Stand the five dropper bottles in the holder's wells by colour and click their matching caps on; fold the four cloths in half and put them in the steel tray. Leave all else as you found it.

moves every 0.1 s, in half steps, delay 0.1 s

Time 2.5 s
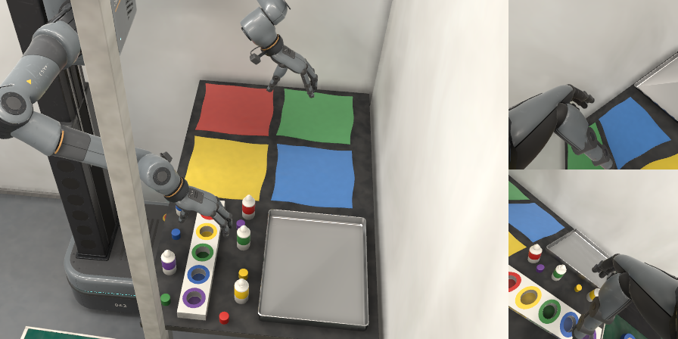C547 R473818499499600500600501492096t517487622i529606624m506607625r482607621e372724497 L532784593500600501400500508096t517513622i529394623m506393625r482393621e481729681

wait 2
Rr501490501
Rr504458495
Rr505437468
Rr504448448
Rr501476453
Rr500496476
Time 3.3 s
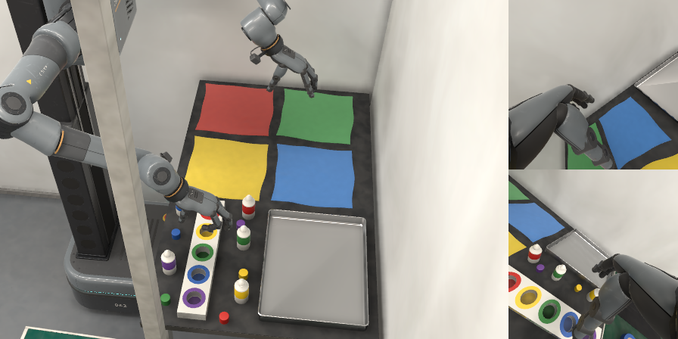C547 R473818498499600500600501492096t517487622i529606624m506607625r487541582e372724497 L532784593500600501400500508096t517513622i529394623m506393625r482393621e481729681

Rr500500492
hold
R494502501t500506502i499494501m500494500
R487506500t500511502i499489501m500488500
R477514497t500512502i499489501m500488500
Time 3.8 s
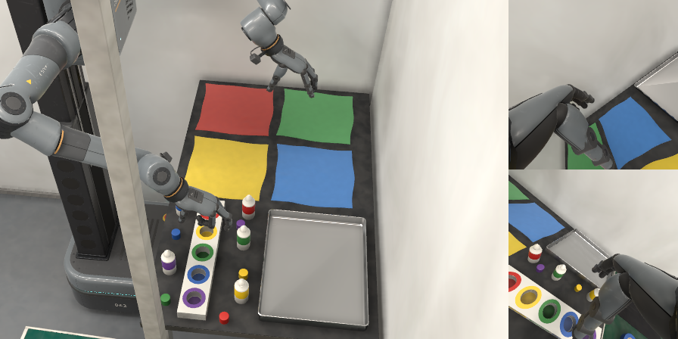C547 R473818498499600500600501492096t517490623i529602625m506604625r487540567e371725497 L532784593500600501400500508096t517513622i529394623m506393625r482393621e481729681

R464520497t500512500i499489500m500488500
R450528496t500503500i500499500m500499500
R439534493t500512501i500494501m500495500r500500497
R432540492t500501500i500498500m500497500r500500499
R434540493t500504500i500498500m500497500
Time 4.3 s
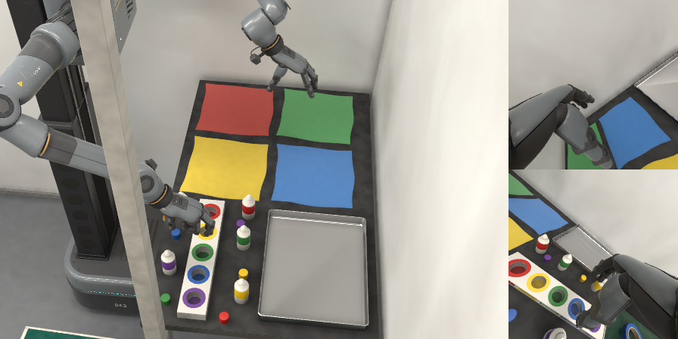C547 R460825497500600500600500492069t517505625i528590625m506592625r487540565e360728502 L532784593500600501400500508096t517513622i529394623m506393625r482393621e481729681

R445540495t500512500i500494500m500493500r500500499
R461544494500500500500t500497500i500502500m500499500r500500501
R478542498t500505500i500496500m500495500r500500499
R493538499t500493499i500502499m500503500r500500502
R498530499r500500501
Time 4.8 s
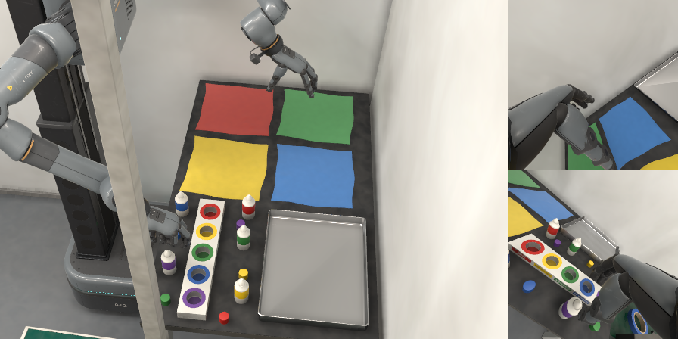C547 R449836496500600500600500492062t517508625i527588625m506587625r487540566e354734505 L532784593500600501400500508096t517513622i529394623m506393625r482393621e481729681

R500520500
R499512502
hold
hold
Ri500498500m500499500
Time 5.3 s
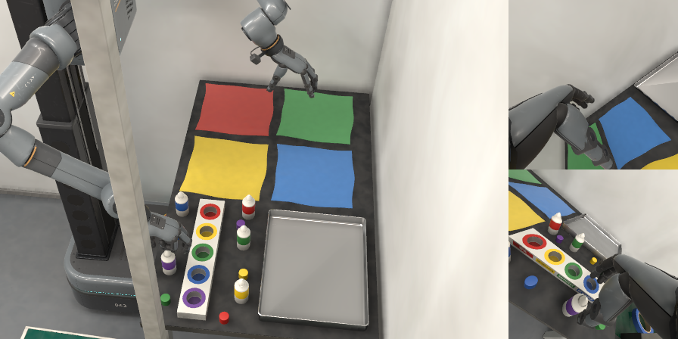C547 R448841496500600500600500492067t517505624i527588624m506589625r487540566e355738506 L532784593500600501400500508096t517513622i529394623m506393625r482393621e481729681

R500506500t500504500i499494500m500495500
R500516500
R500526500t500504500m500495500
R501534498t500501500m500499500
R500542500500500497500t500507499i500496500m500496499r500500499
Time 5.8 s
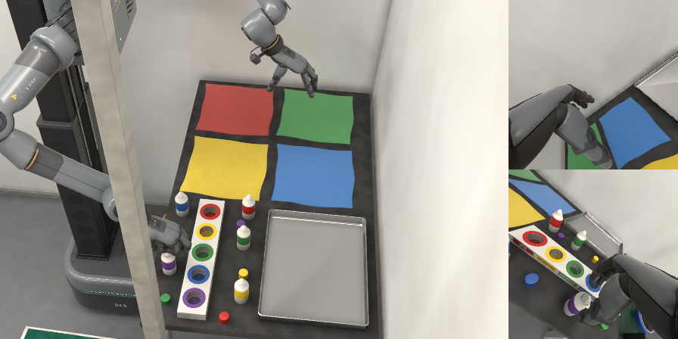C547 R449846496500600500600500492058t517509624i527583624m506584625r487540566e356743507 L532784593500600501400500508096t517513622i529394623m506393625r482393621e481729681

R500542500t500500499i500499500m500499500r500500501
R500536500t500505500i500498500m500497500r500500499
R501528498t500498500i500502500m500501500r500500501
R500520500m500501500
R500512500t500498500
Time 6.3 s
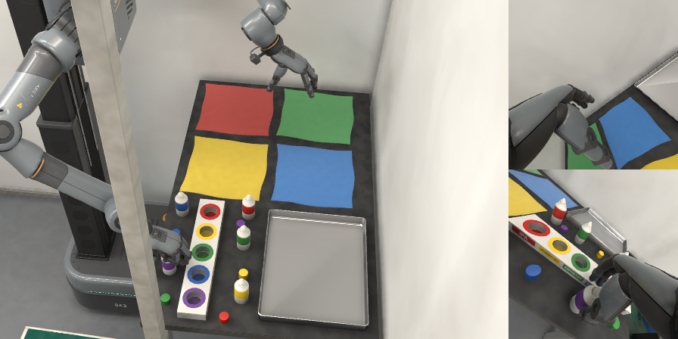C547 R449856496501600500600499492054t517511623i527582624m506582624r487540567e357751509 L532784593500600501400500508096t517513622i529394623m506393625r482393621e481729681

R500508500
R500502500
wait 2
Rt500504500i500497500m500497500
Rt500506500i500495500m500495500
hold
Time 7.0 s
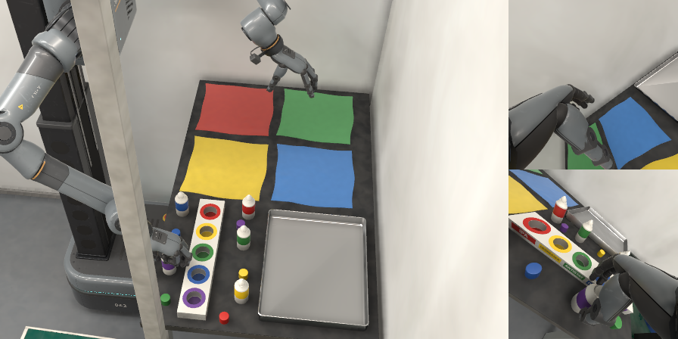C547 R449857496501600500600499492053t517512623i527581624m506581624r487540567e357752510 L532784593500600501400500508096t517513622i529394623m506393625r482393621e481729681

Rt500504500i500495500m500495500
Rt500504500i500496500m500495500
Rt500504500i500495500m500495500
Rt500504500i500496500m500495500
Rt500504500i500496500m500495500
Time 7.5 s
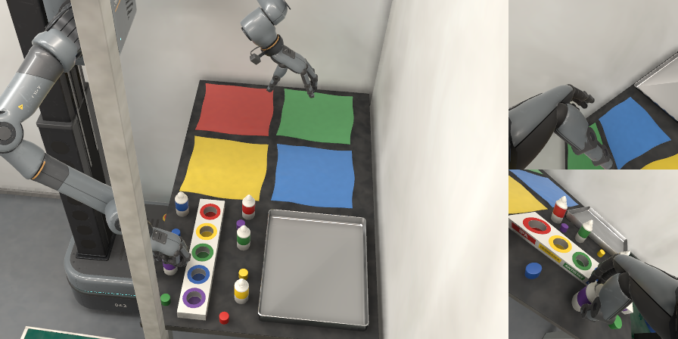C547 R449857496501600500600499492039t517518623i526574624m506574624r487540567e357752510 L532784593500600501400500508096t517513622i529394623m506393625r482393621e481729681

Rt500504500i500496500m500495500
Rt500504500i500496500m500495500
Rt500499500i500496500m500501500
Rt500503500i500499500m500499500r500500499
Rt500509498i500498499m500497498r500500498
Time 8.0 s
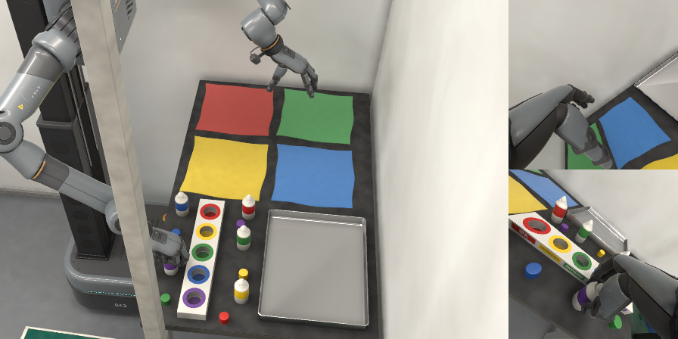C547 R449856496501600500600499492034t517519624i526569625m506570625r487540567e357752510 L532784593500600501400500508096t517513622i529394623m506393625r482393621e481729681

Rt501513498i500497499m500494498r500500497
Rt501510498m500496498r500500497
Ri500496500m500495499r500500497
Rr500500497
Ri500495499m500494499r500500497
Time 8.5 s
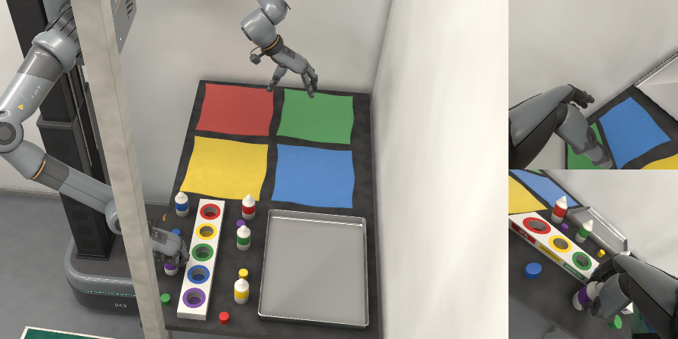C547 R449857496501600500600499492031t517522623i526570625m506569625r487540562e357752510 L532784593500600501400500508096t517513622i529394623m506393625r482393621e481729681

hold
R500498500t501510498r500500497
R500492500t501511498
R499482502r500501497
R500468503
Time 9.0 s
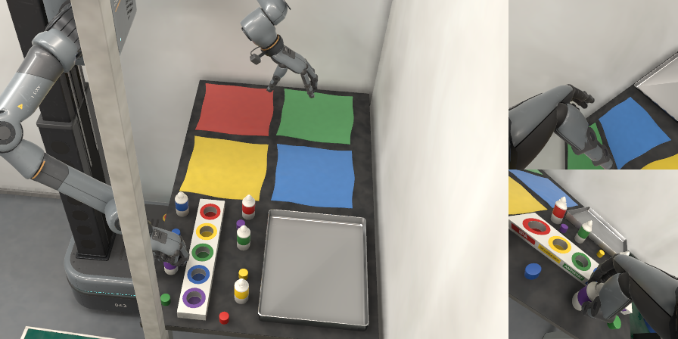C547 R449855496501600500600499492031t517522623i526569624m506569625r487540558e357750509 L532784593500600501400500508096t517513622i529394623m506393625r482393621e481729681

R500456500499500502500i500495499m500494498
R505446494t501513498r500501499
R510442485502500501500i500494499m500493498
R523458467502500501500r500502499
R536480452
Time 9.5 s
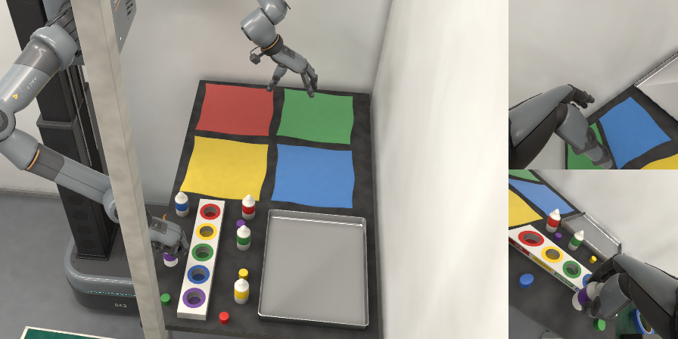C547 R451842492500600500600500492030t517522624i526569625m506569625r486542557e359738504 L532784593500600501400500508096t517513622i529394623m506393625r482393621e481729681

R542494441
R543498440
R542498441
R538498446
R533502452
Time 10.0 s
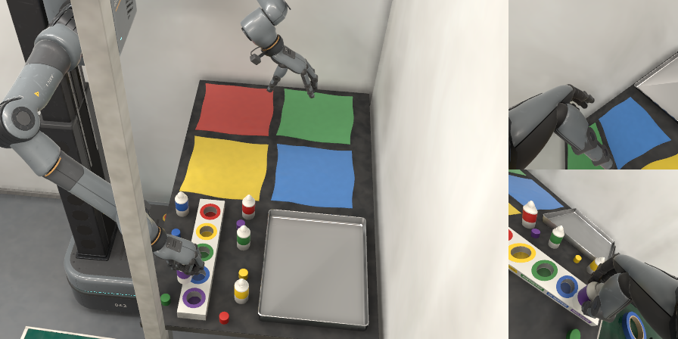C547 R462841476500600500600500492030t517522624i526569625m506569625r486543556e378731496 L532784593500600501400500508096t517513622i529394623m506393625r482393621e481729681

R527506460
R516514474
R507524488
R500524497
R498514499
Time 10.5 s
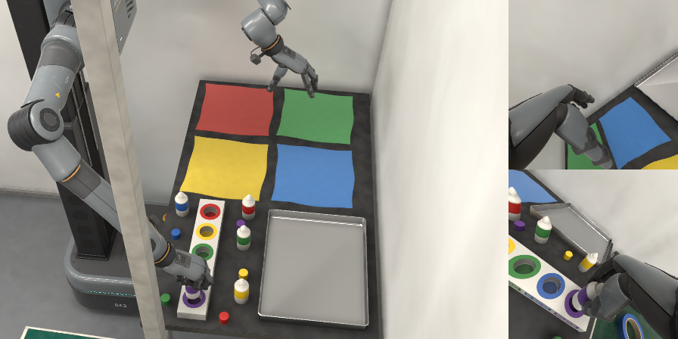C547 R466846470500600500600500492030t517522624i526569625m506569625r486543556e387732494 L532784593500600501400500508096t517513622i529394623m506393625r482393621e481729681

R499506502
hold
hold
R499500502
hold
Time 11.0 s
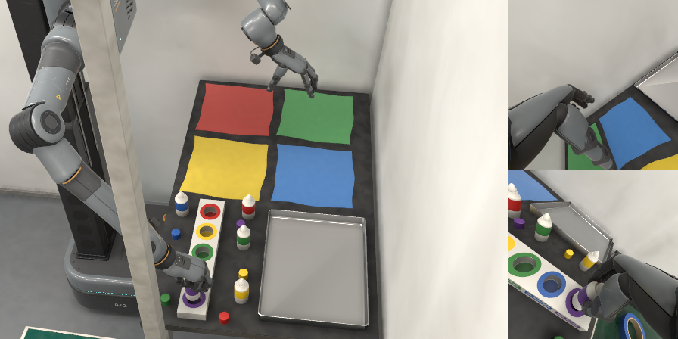C547 R466847470500600500600500492030t517522624i526569625m506569625r486543556e387733494 L532784593500600501400500508096t517513622i529394623m506393625r482393621e481729681

hold
R500500500
R502502497
R504504495
R502506497
R500510500
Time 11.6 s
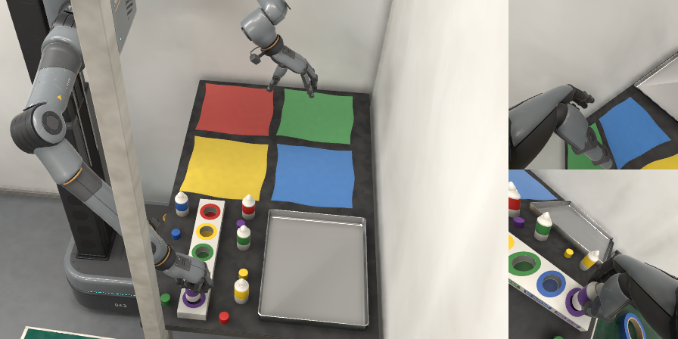C547 R466848469500600500600500492030t517522624i526569625m506569625r486543556e388734494 L532784593500600501400500508096t517513622i529394623m506393625r482393621e481729681

R502510501
R499510502
R499510502
R500510500
R500510500
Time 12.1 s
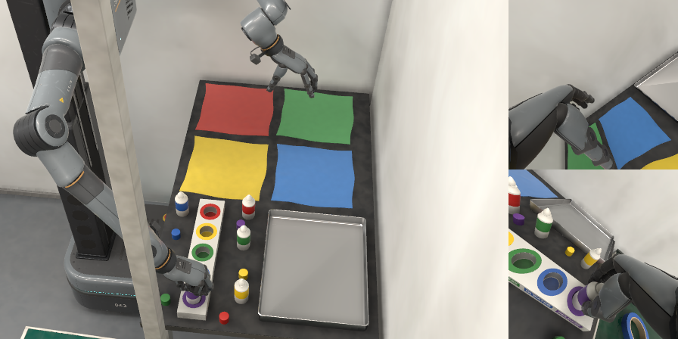C547 R466851469500600500600500492030t517522624i526569625m506569625r486543556e389737495 L532784593500600501400500508096t517513622i529394623m506393625r482393621e481729681

R500510500
R500510500
R500510500
R500508500
R500508500
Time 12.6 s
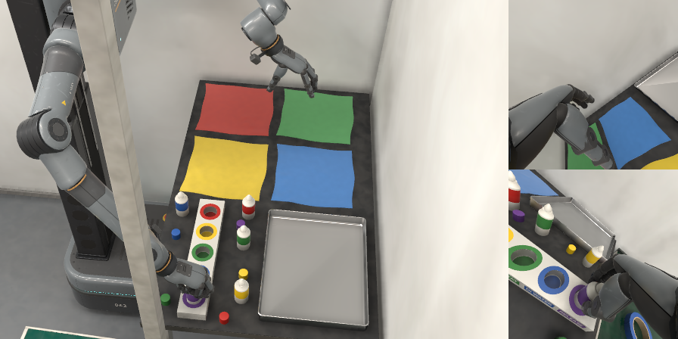C547 R467854469500600500600500492030t517522624i526569625m506569625r486543556e390739495 L532784593500600501400500508096t517513622i529394623m506393625r482393621e481729681

R500508500
R499506502
R499504502
R500506500
R500500500
